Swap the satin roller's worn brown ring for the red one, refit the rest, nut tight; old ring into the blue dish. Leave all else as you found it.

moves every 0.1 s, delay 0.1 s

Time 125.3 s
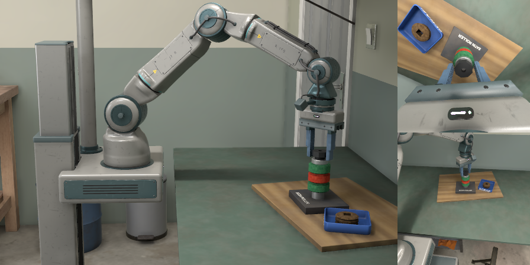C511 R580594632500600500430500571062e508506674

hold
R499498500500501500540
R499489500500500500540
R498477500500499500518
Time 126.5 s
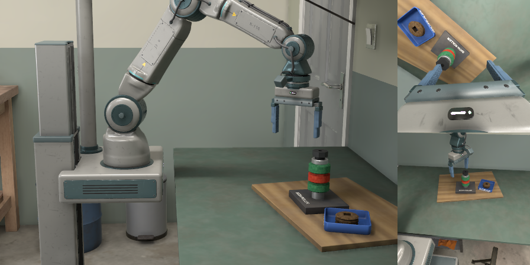C511 R563580639500600500415500553110e490492679

R498500499500500500500
hold
hold
hold
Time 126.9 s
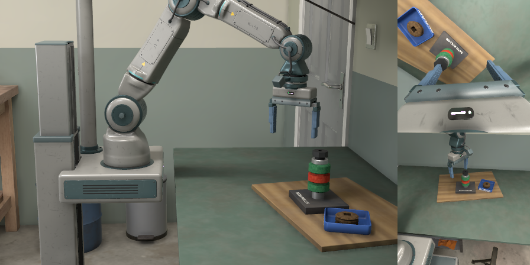C511 R563580639500600500415500553110e490492679

hold
hold
hold
hold
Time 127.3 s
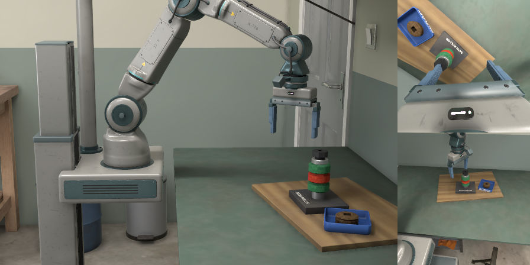C511 R563580639500600500415500553110e490492679

hold
hold
hold
hold
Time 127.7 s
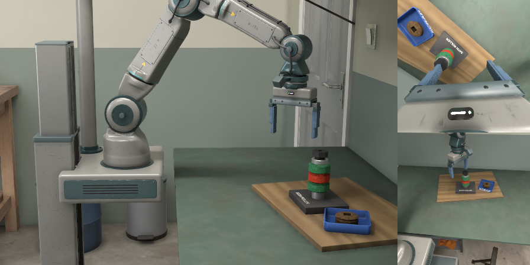C511 R563580639500600500415500553110e490492679

done
